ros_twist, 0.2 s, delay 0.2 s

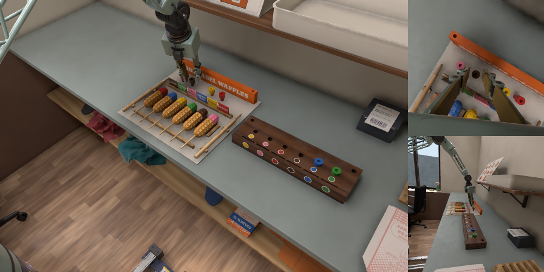R 992 193 836, 25 11 -96, 39 -92 0, 40. Camera 252 -576 1622, 48 47 -74, 65 -76 -7

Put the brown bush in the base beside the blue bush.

twist: {linear: {x: -0.002, y: 0.001, z: 0.002}, angular: {x: 0.00, y: 0.00, z: 0.00}}
gripper: {position: 0.000}
